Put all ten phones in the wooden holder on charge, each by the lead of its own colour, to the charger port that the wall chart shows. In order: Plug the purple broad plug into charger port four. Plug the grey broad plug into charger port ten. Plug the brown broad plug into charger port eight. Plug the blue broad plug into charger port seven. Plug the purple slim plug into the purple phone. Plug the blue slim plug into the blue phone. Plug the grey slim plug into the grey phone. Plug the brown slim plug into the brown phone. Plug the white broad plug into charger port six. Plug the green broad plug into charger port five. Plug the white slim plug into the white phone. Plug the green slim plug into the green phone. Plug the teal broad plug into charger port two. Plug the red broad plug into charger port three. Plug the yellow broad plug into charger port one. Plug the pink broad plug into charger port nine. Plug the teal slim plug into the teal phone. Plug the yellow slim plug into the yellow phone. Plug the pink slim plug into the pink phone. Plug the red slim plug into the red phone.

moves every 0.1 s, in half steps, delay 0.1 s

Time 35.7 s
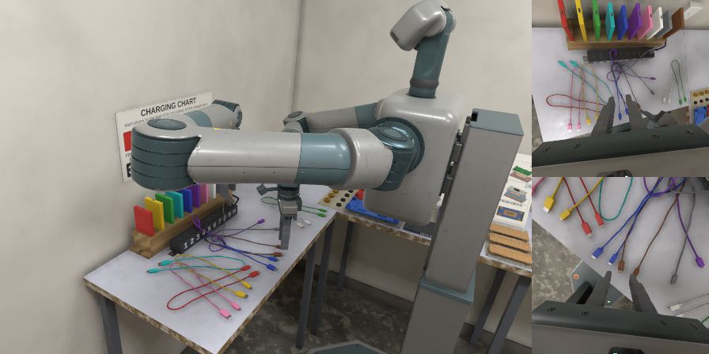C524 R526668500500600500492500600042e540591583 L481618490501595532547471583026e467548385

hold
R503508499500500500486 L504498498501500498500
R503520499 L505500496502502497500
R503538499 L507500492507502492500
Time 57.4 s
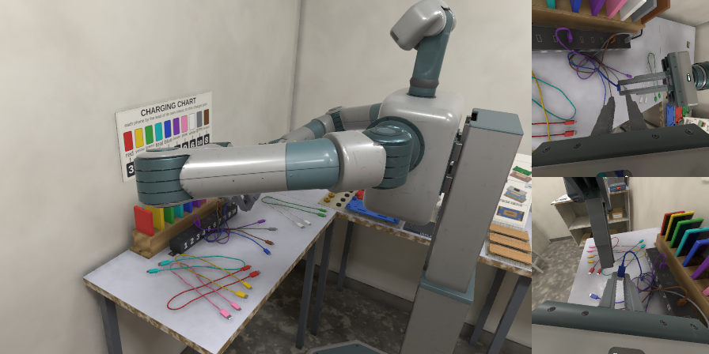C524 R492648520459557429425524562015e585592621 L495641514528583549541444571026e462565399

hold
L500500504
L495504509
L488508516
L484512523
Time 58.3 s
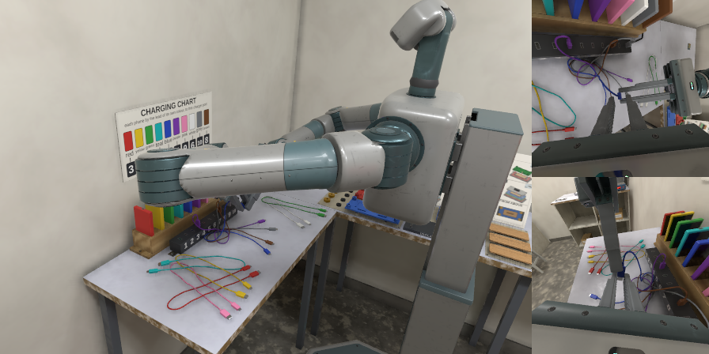C524 R492648520459557429425524562015e585592621 L491643518528583549541444572026e461567403

L496502507
hold
hold
hold
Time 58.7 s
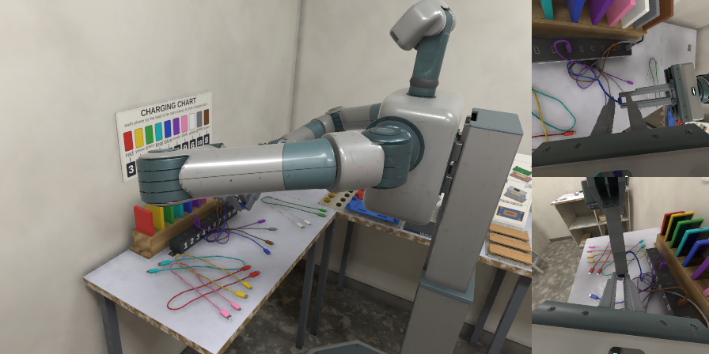C524 R492648520459557429425524562015e585592621 L490644520528583549541444571026e461568405

L503500499500500500474
hold
hold
L503498499
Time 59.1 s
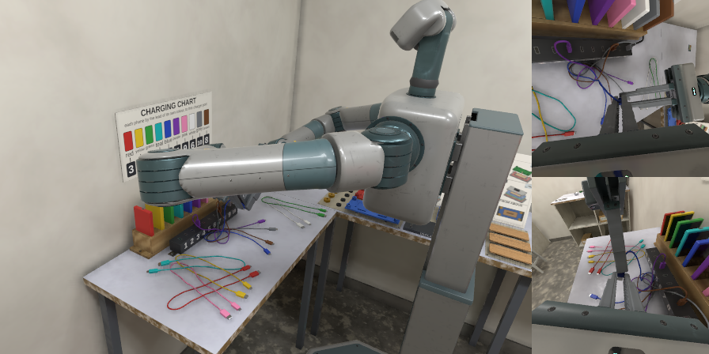C524 R492648520459557429425524562015e585592621 L490645520528583549541444572007e461568405

hold
hold
R501498498500500500515
hold
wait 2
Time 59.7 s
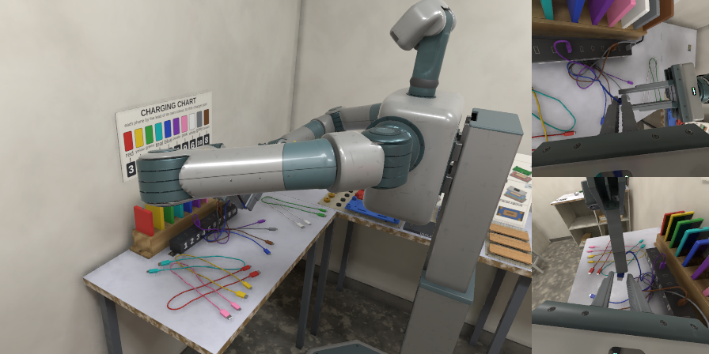C524 R492648520459557429425524562030e585592621 L490645520528583549541444571007e461568405

R509496505
R518490520
R534488544508500495500 L498500503498498503500
R549492574520502486500 L492502509497498510500
R562506595537504473500e521416531 L477510523491496523500
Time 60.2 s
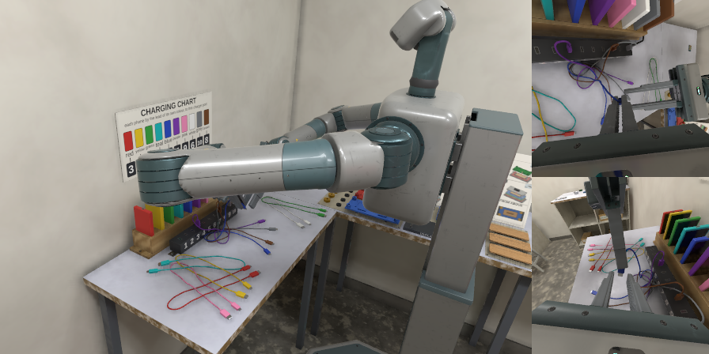C524 R495647524459559430426524563030e587591622 L490645520527583549541444572007e461568405

R570526612554506460500e496398523 L455518543484492542500
R575540624569510451500e469392509 L434526563477486561500
R577548632580512445500e446396496 L415530579471482579500
R576548634581512446512 L406530586472482586500
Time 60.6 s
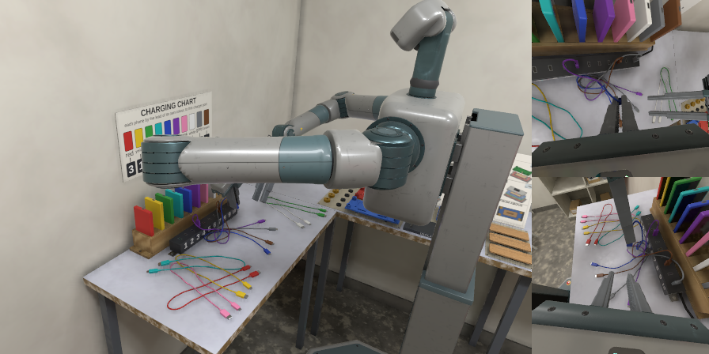C524 R507652544475586456434518573030e588573626 L481649528501592539550465579007e459563423

R572548632579512450500 L407528584476482583500
R562548614568510457500 L423530570482486569500
R548550587552508468500 L443534552487490548500
R533546555535506481500 L463538531494494529500
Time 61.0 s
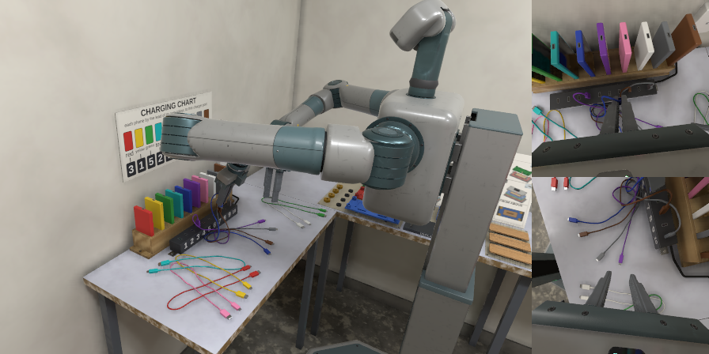C524 R516660561494599488441506580042e580566624 L469654539466590527551493586007e461561445

R518538527 L477536514
R510524511 L488530504
R503512502504500498500
L497508501
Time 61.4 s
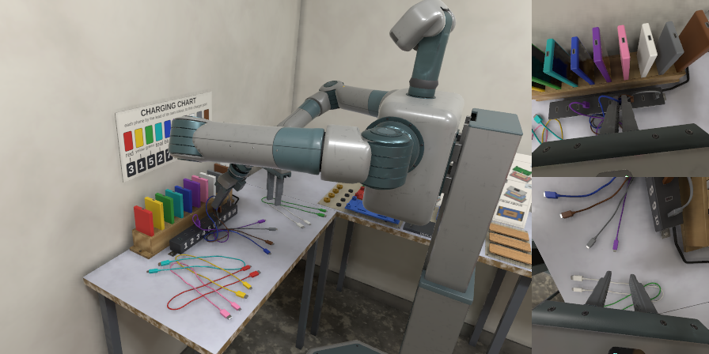C524 R519665566500600499443500582042e576567622 L465659542457587525550499587007e464565454

L500504500
hold
hold
hold
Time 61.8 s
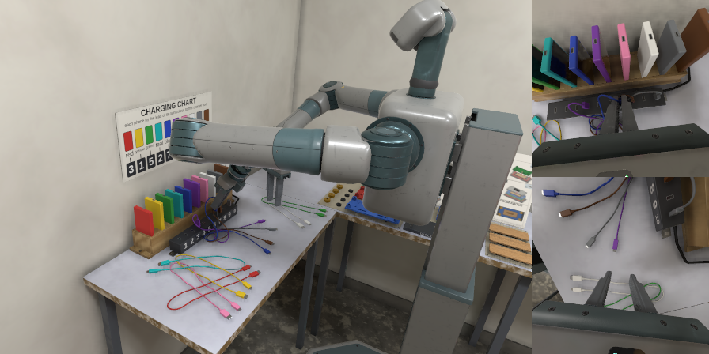C524 R519666567500600500442500582042e576567622 L464660542457587525550499587007e464566454

hold
hold
R499498497
R500498496
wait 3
R501498498 L501510498
L499520497e504510509
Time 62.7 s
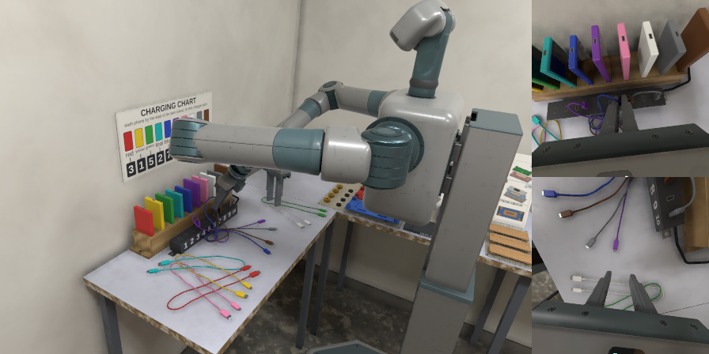C524 R519666566500600500442500582042e575567621 L464660542457587525550499587007e464566454

L499524497
L499520497
L502512497
L504506498
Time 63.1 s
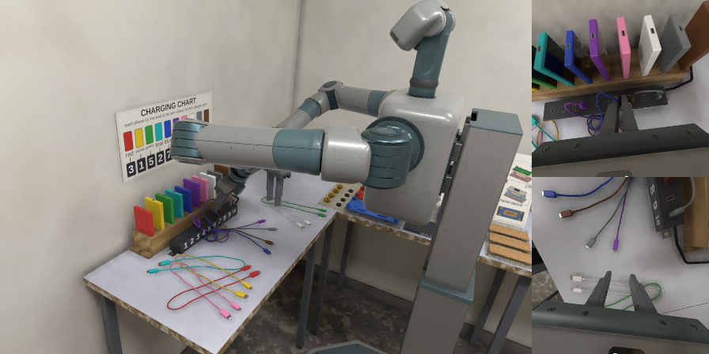C524 R519666566500600500442500582042e575567621 L464663542457587525550499587007e464568454

L505504496
L505504496498500499500
L505502496498500496500
L505502496493500491500
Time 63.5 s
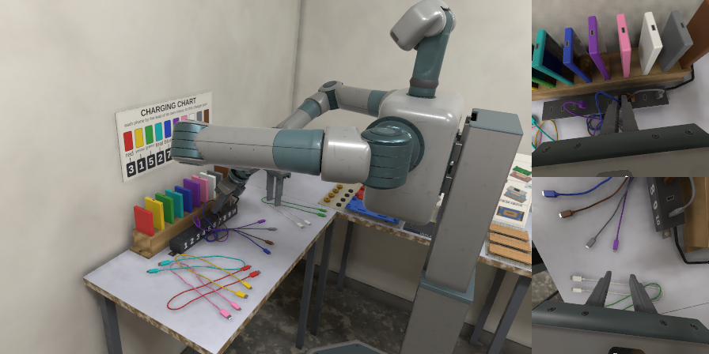C524 R519666566500600500442500582042e575567621 L464664542457587525550500587007e464568455

L502504497488500481500
L499506497484500472500
L498508499484500472500
L497510501487500478500
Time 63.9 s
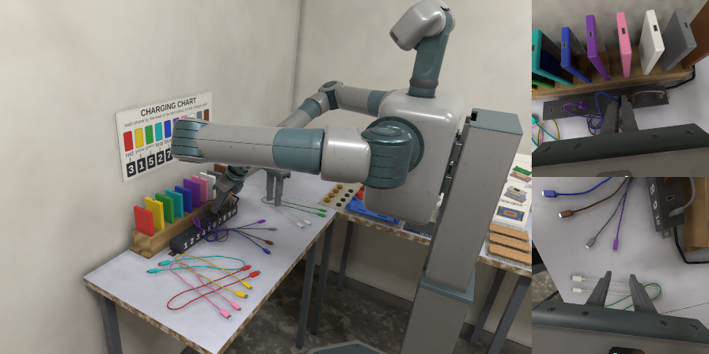C524 R519666566500600500442500582042e575567621 L464664543464591521550500587007e464567455

hold
hold
L501508498498500496500
hold
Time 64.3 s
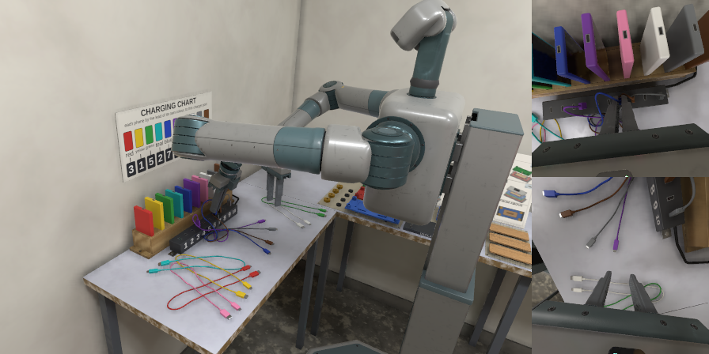C524 R519666566500600500442500582042e575567621 L464664543472595516550500587007e465566456

hold
hold
L501514498
L501520498
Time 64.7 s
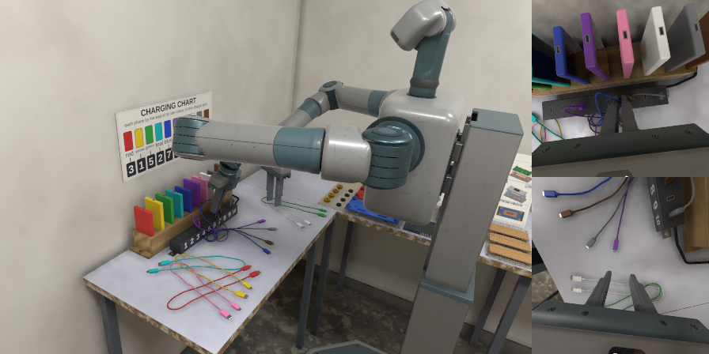C524 R519666566500600500442500582042e575567621 L464665543473595516550500587007e465566456

L501526498
L501530498
L501530498
L501522498
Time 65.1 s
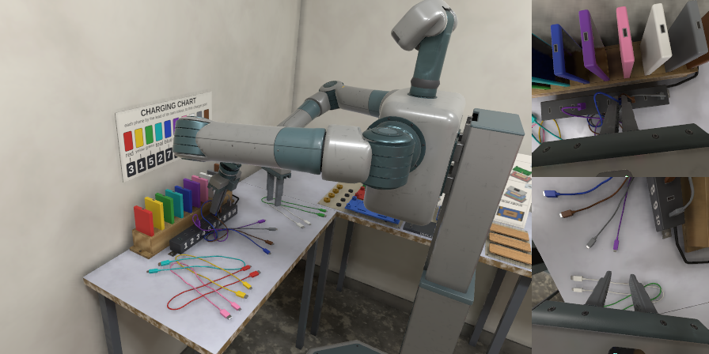C524 R519666566500600500442500582042e575567621 L464666543472595516550500587007e465567457

L502510497
L501498498
L501496498
hold
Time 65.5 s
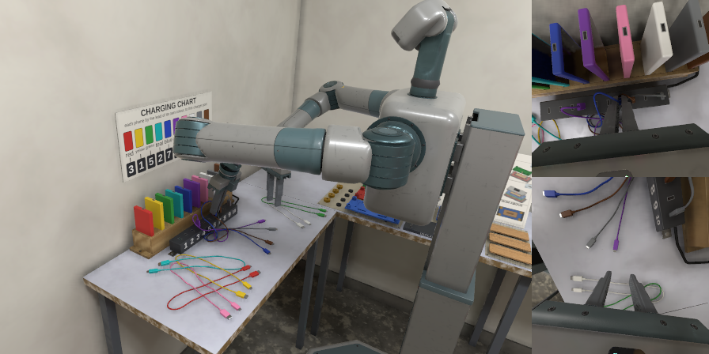C524 R519666566500600500442500582042e575567621 L463666543472595516550500587007e465567457

hold
hold
hold
L501496498
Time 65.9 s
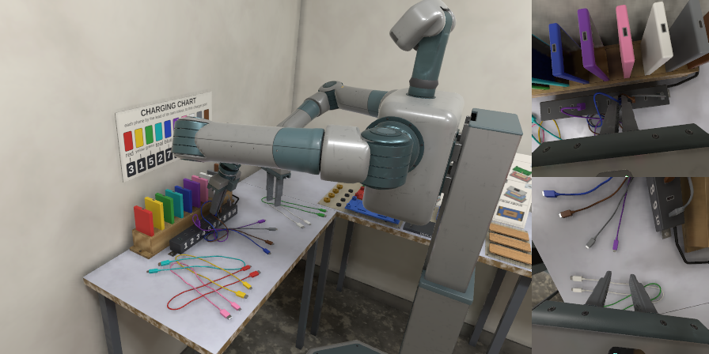C524 R519666566500600500442500582042e575567621 L463666543473595515550500587007e465567457

hold
hold
L502494497
L500494496
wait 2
R501498498500500500482 L500494496500500500511
hold
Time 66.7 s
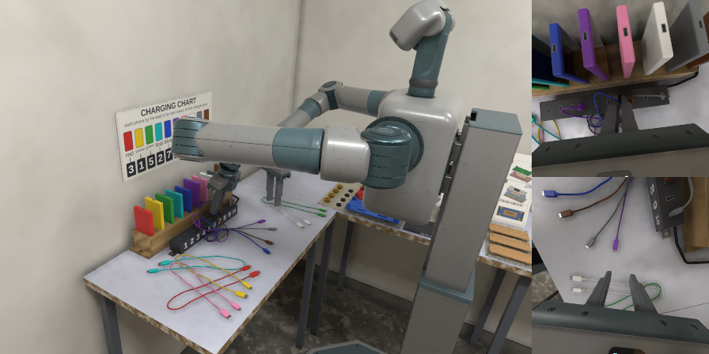C524 R519666566500600500442500582042e575567621 L463666543473595516550500587007e465567456

hold
L503498499
L503494499
L507484497
